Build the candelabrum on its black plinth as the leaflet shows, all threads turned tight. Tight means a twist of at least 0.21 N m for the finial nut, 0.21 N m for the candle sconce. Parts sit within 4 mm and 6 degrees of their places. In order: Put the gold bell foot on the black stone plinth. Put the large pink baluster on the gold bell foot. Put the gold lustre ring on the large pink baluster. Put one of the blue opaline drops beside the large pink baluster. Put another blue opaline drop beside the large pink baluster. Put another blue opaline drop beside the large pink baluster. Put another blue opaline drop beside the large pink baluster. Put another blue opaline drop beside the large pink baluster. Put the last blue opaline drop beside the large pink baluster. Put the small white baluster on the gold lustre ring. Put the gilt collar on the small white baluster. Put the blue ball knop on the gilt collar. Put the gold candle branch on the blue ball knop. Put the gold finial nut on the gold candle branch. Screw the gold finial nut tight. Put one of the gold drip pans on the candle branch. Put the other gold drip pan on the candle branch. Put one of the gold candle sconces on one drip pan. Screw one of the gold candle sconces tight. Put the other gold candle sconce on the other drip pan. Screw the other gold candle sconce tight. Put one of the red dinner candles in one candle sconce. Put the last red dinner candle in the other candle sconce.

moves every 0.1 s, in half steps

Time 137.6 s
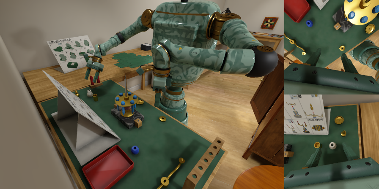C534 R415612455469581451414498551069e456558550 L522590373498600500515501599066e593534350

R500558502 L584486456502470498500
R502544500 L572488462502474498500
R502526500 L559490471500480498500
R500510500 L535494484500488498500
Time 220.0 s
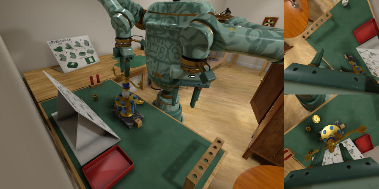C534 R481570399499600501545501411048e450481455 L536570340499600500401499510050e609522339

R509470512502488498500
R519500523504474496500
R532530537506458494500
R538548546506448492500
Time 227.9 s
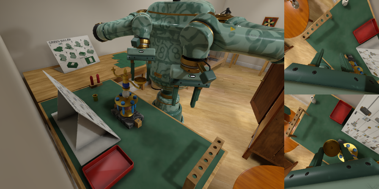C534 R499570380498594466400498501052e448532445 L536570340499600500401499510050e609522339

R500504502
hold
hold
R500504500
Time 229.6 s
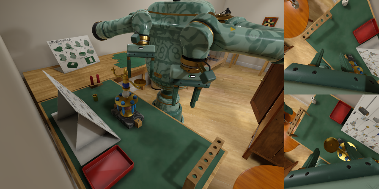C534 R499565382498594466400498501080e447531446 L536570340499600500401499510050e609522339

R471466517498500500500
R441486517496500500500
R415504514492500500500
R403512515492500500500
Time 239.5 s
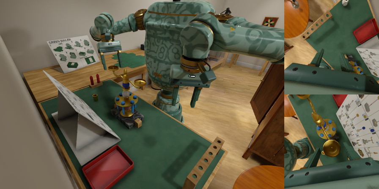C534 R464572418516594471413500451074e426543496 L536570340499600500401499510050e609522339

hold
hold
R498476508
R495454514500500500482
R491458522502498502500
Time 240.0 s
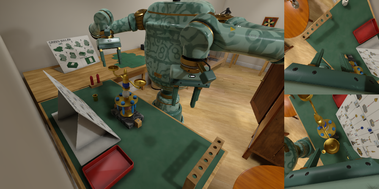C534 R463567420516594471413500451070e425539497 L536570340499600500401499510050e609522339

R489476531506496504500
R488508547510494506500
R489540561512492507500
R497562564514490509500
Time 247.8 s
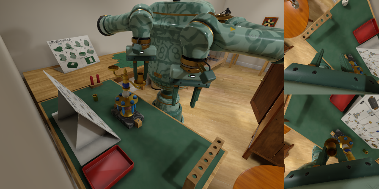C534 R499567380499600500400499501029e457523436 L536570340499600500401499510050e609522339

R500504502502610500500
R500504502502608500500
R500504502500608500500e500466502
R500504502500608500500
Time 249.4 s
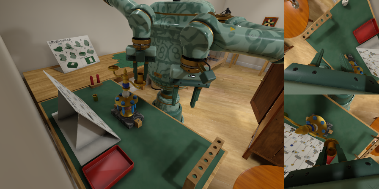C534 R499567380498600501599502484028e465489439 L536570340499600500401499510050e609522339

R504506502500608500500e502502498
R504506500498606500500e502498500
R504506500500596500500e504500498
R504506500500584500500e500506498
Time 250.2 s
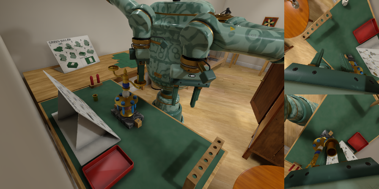C534 R499567380498600500516501401028e466488439 L536570341499600500401499510050e609522339

R504502500500532500500
R504498500
hold
hold
R504496500
R504494500
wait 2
R502498502
hold
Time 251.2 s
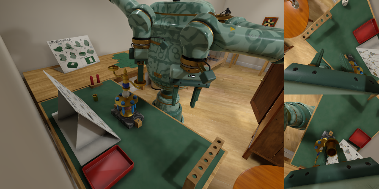C534 R499566380498600500502500400028e467486439 L536570340499600500401499510050e609522339

hold
hold
R500498502
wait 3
R502496500500478500511
R504494500500452500500
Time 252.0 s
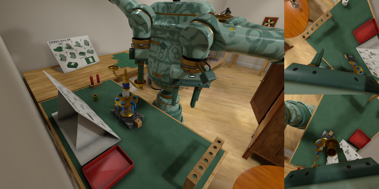C534 R499566380498600500509500400038e467487439 L536570340499600500401499510050e609522339

R502496500500426500500
R500498500500404500500
R500500502500396500500
R500500502500394500500
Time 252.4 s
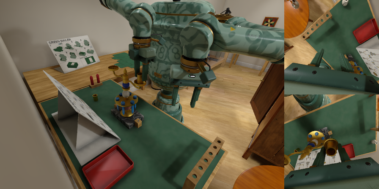C534 R499566380499600500570501428039e462494438 L536570340499600500401499510050e609522339

R500500500500394500500
R500500500500394500500
R500500502500394500500
R498500502500394502500
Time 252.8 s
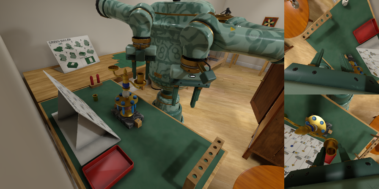C534 R499566380499600500600501503039e458504438 L536570340499600500401499510050e609522339

R500500502500394502500
R500500502500394500500
R500500500500394500500
R500500500500392502500
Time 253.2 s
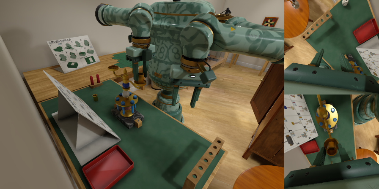C534 R499566380499600500566501575039e456513437 L536570340499600500401499510050e609522339

R500500502500394502500
R500498502500394500500
R500498502500394500500e506546496
R500500500500394500500
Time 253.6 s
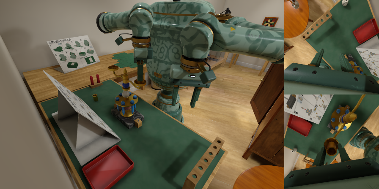C534 R499566380499600500490499599039e457522436 L536570340499600500401499510050e609522339

R500502500500394500500
R500500502500394500500
R500500502500394500500
R500500502500394500500
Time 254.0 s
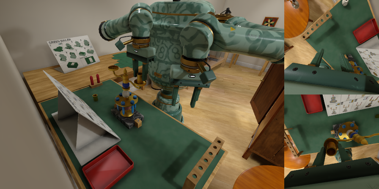C534 R499566380499600501426499568039e459530436 L536570340499600500401499510050e609522339

R502500500498394500500e502510500
R500500500498394500500e498500500
R498498502500394500500e498498500
R500500502500394500500e502502500
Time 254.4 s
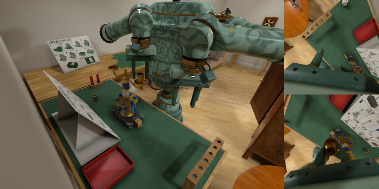C534 R499566380499600501402499482039e459531436 L536570340499600500401499510050e609522339

R500500500500400500500e502502500
R502498502500410500500e500498500
R500498502500428500500
R500500500500448500461
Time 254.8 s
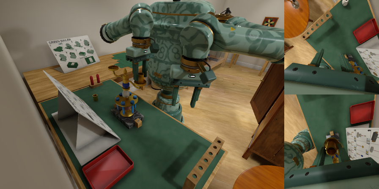C534 R499566380498600501435499424039e460532436 L536570340499600500401499510050e609522339

R500500500500484500500
R500500502500524500500
R500500500500566500500
R500500500500594500500
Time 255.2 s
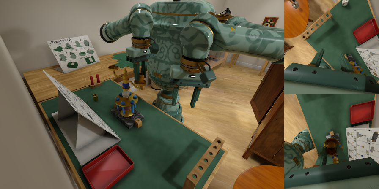C534 R499566380499600501424499435029e459530436 L536570340499600500401499510050e609522339

R500500500500604500500
R500500500500606502500
R500500500500608502500
R500500500500608500500
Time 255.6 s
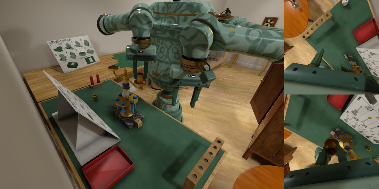C534 R499566380499600500400499500029e457521437 L536570340499600500401499510050e609522339

R500500500500606500500
R500500500500606502500
R500500500500608502500
R500500500500608500500
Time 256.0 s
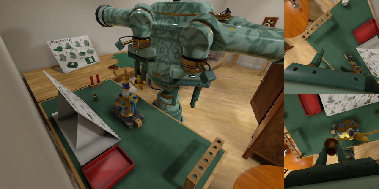C534 R499566380499600500440499580029e456511437 L536570340499600500401499510050e609522339

R500500500500606500500
R500500500500606500500
R500500502500606500500
R500500502500606502500
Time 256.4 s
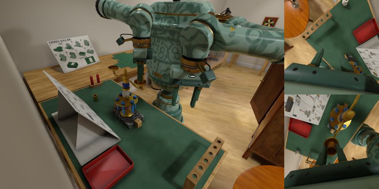C534 R499566380499600500518500598029e458502438 L536570340499600500401499510050e609522339

R500502502502606502500
R500502502500606500500
R500502502500606500500
R500502502500606500500
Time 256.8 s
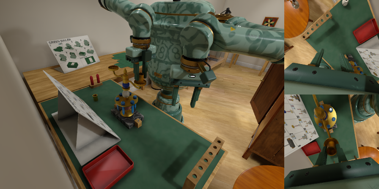C534 R499566380499600500585501553029e462494438 L536570340499600500401499510050e609522339

R500502504500604500500
R500502504500604500500e512484499
R502502504500606500500e502498500
R502502504500606500500e502502498
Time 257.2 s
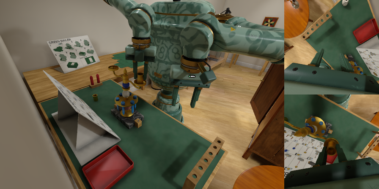C534 R499566380498600500597501475029e465489439 L536570340499600500401499510050e609522339

R502502504500606500500e502504496
R502502504500606500500e500500500
R502502502500606500500e500498502
R504502502500600500500e506498498
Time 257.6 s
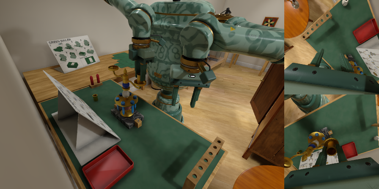C534 R499566380498600500547501412029e465489439 L536570340499600500401499510050e609522339

R504502502500582500500
R504502502500558500500
R504502502500532500500
hold
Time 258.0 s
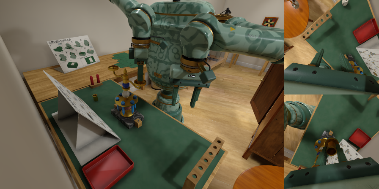C534 R499566380498600501501501400029e467486439 L536570340499600500401499510050e609522339

hold
R500500500500500500500
hold
hold
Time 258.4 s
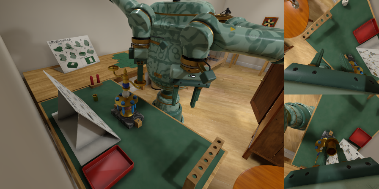C534 R499566380498600501500501400029e467486439 L536570340499600500401499510050e609522339

hold
R500500500500500500500
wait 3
R500500500500496500510
R502500500500474500500
R504502502500452500500
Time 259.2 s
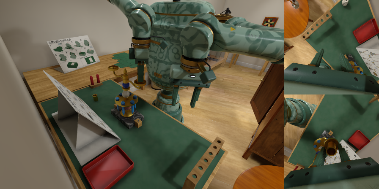C534 R499566380498600500514501401039e467487439 L536570340499600500401499510050e609522339

R502500502500426500500
R500498502500404500500
R500500500500396500500
R500500500500394500500
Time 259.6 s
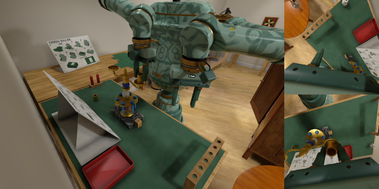C534 R499567380498600500577501436039e462495438 L536570340499600500401499510050e609522339

R500498500500394500500
R500498502500394500500
R500500502500394500500
R500500502500394500500
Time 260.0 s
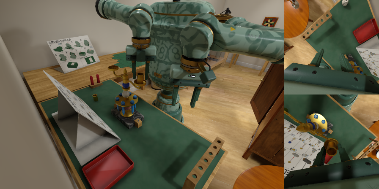C534 R499566380499600500599501513039e458504438 L536570340499600500401499510050e609522339

R500500500500394502500
R500500500500394502500
R500498502500394500500
R500498502500396500500
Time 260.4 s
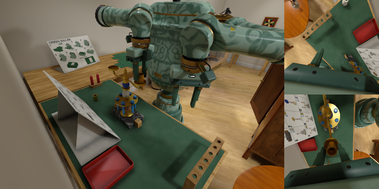C534 R499566380499600500558501581039e456513437 L536570340499600500401499510050e609522339

R500500502500394500500
R500500500500394502500
R500500500500394502500e506542496
R500500502500394500500
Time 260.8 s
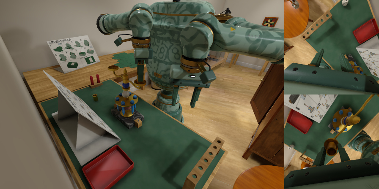C534 R499566380499600500479499598039e457522436 L536570340499600500401499510050e609522339

R500500502500396500500
R500498502500394500500e510538498
R500500502500394500500
R500500500500394500500e510526498
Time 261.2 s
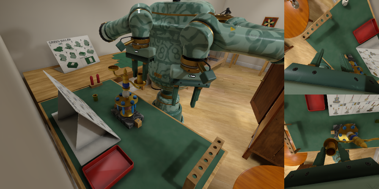C534 R499566380499600501420499560039e459530436 L536570340499600500401499510050e609522339

R500500500498394500500e504506498
R500500502498394500500e500500500
R500498502500394500500e500498500
R500498500500394500500e502502498
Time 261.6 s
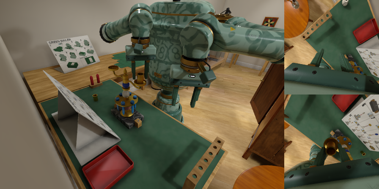C534 R499566380499600501404499472039e459531436 L536570340499600500401499510050e609522339

R500498500500400500500e502504500
R500500502500410500500e500498500
R500500502498424500500
R500498500498446500461
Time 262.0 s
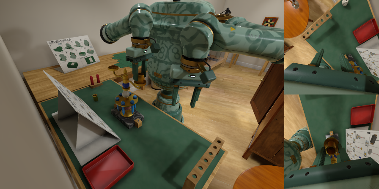C534 R499566380498600500439499420039e459532436 L536570340499600500401499510050e609522339

R500498500500486500500
R500500500500526500500
R500500500500564500500
R500500500500594500500
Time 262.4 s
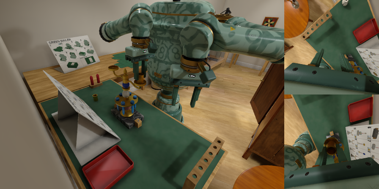C534 R499566380498600500425499434029e459530436 L536570341499600500401499510050e609522339

R500500500500606500500
R500500500502608500500
R500500498502608500500
R498500498500608500500
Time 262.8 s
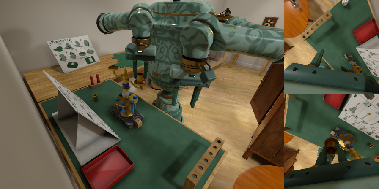C534 R499566380499600500402499519029e457521437 L536570341499600500401499510050e609522339

R498500498500610502500
R498500498500608502500
R498500498500608502500
R496500498500608502500
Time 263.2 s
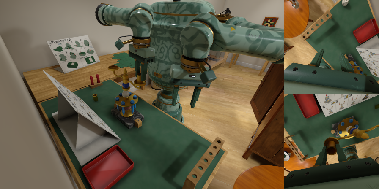C534 R499566380499600500448499585029e456511437 L536570340499600500401499510050e609522339

R496500500500608502500
R496500500500608502500
R496502500500606502500
R496502502500608502500
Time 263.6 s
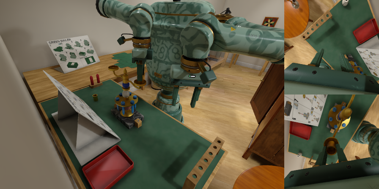C534 R499566380499600500526500596029e458502438 L536570340499600500401499510050e609522339

R496502502500608500500
R496502504500608500500
R498502504502608502500
R498502504502608502500
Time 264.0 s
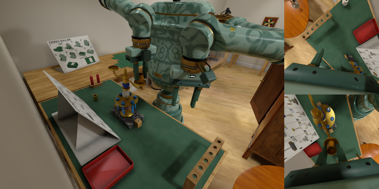C534 R499566379499600500589501545029e462494438 L536570340499600500401499510050e609522339

R498502504500608500500
R498502506500606500500e512484499
R500502506502606500500e504496500
R500502506502608500500e504496500
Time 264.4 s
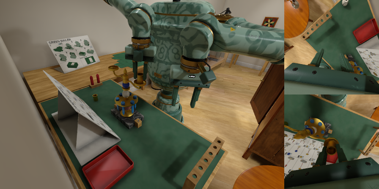C534 R499566379499600500594501466029e465489439 L536570340499600500401499510050e609522339

R502502506500608500500e500500500
R502502506500608500500e496508498
R502502504502606500500e500502500
R502502504500604498500e506492500
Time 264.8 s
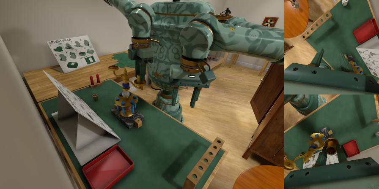C534 R498566380498600500539501408029e465489439 L536570340499600500401499510050e609522339

R504502504500584498500
R504502504500560500500
R504502502500532500500
hold
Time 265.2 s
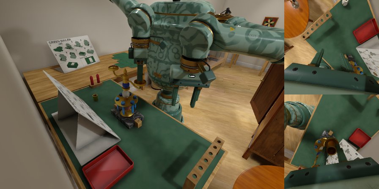C534 R498566380498600500502500400029e467486439 L536570340499600500401499510050e609522339

R504502502
hold
R502500500500500500500
hold
hold
hold
R500500500500500500500
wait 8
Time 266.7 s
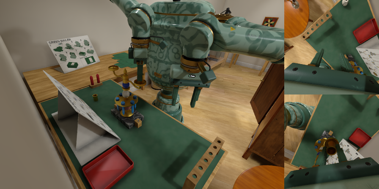C534 R498566380498600500501500400029e467486439 L536570340499600500401499510050e609522339

R502500502500476500510
R504502502500450500500
R502502502500424500500
R500500502500404500500
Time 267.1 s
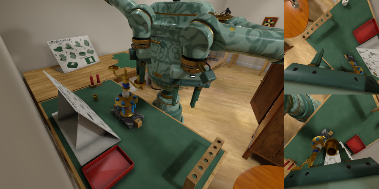C534 R499566380498600500536501407039e464490439 L536570340499600500401499510050e609522339

R500498500500396500500
R500498500500394500500
R500498500500394500500
R500500502500394500500
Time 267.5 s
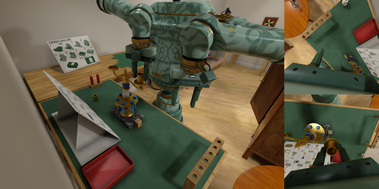C534 R499566380499600500593501463039e459499438 L536570340499600500401499510050e609522339

R500500502500394502500
R500500502500394502500
R500500500502394500500
R500500500502394500500
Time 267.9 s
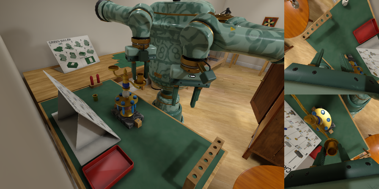C534 R499566380499600501590501543039e457508438 L536570340499600500401499510050e609522339

R500498502500394500500
R500498502498394500500
R500500502500394500500
R500500502500394502500
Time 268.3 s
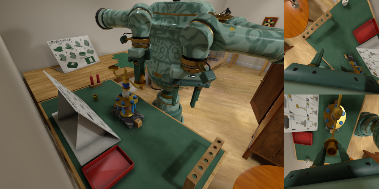C534 R498566380499600501530500595039e456517437 L536570340499600500401499510050e609522339

R500500500500394500500
R500500500500396500500e508546496
R500500502500394500500
R500500502498394500500
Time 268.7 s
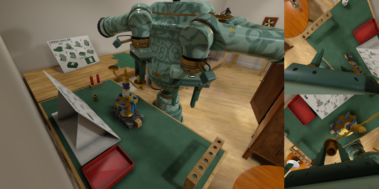C534 R498566380499600501450499587039e457526436 L536570340499600500401499510050e609522339

R500498502498394500500
R500498500500394500500
R500500500500394502500e506512498
R502500502500394500500e502504500
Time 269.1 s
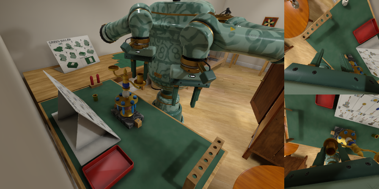C534 R499566380499600501405499533039e459531436 L536570340499600500401499510050e609522339

R500498502500394500500e500500500
R500500500500394500500e498498502
R500500500500402500500e500498500
R500498500500412500500e500498500
